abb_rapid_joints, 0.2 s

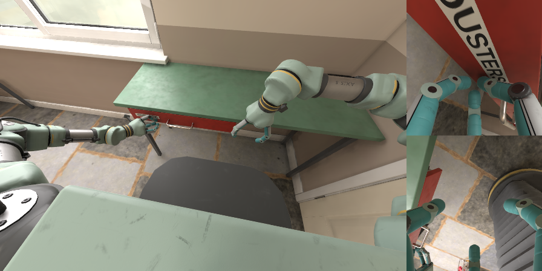R joints 92 36 -93 120 -120 95 55, 429 -101 809, 5 14 -99, -100 1 -5, 89, tips 0 -52 146, 46 26 146, -45 27 146. L joints 62 69 -111 93 -87 -21 8, 529 369 639, 77 -42 -48, 53 1 85, 11, tips 0 13 146, 12 -7 147, -12 -6 146. Torso joints 221. Base. Head 10 56. Camera 94 14 1244, 55 10 -83, 17 -98 0
T_ROB_R: MoveAbsJ [92.0,36.2,-92.8,119.9,-120.5,95.0,55.4], vmax, fine, tool0;
T_ROB_R: g_MoveTo 89.2;
T_ROB_R: Set_thumb [0.0,-52.3,146.4];
T_ROB_R: Set_index [45.7,26.5,146.4];
T_ROB_R: Set_middle [-45.4,26.6,146.5];
T_ROB_L: MoveAbsJ [61.5,68.8,-111.0,93.1,-86.7,-20.7,7.6], vmax, fine, tool0;
T_ROB_L: g_MoveTo 11.1;
T_ROB_L: Set_thumb [0.0,13.5,146.4];
T_ROB_L: Set_index [12.0,-6.6,146.6];
T_ROB_L: Set_middle [-11.8,-6.5,146.1];
Set_torso [220.5];
Set_base [0.0,0.0,0.0];
Set_head [10.0,56.0];

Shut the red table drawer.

T_ROB_R: g_MoveTo 88.8;
T_ROB_R: Set_thumb [0.0,-52.2,146.4];
T_ROB_R: Set_index [45.7,26.2,146.6];
T_ROB_R: Set_middle [-45.5,26.8,146.6];
T_ROB_L: MoveAbsJ [62.0,68.0,-111.0,91.9,-87.9,-20.3,9.1], vmax, fine, tool0;
T_ROB_L: g_MoveTo 13.2;
T_ROB_L: Set_thumb [0.0,16.0,147.4];
T_ROB_L: Set_index [12.4,-6.7,146.7];
T_ROB_L: Set_middle [-12.1,-6.6,146.3];
Set_base [-0.2,0.0,0.0];
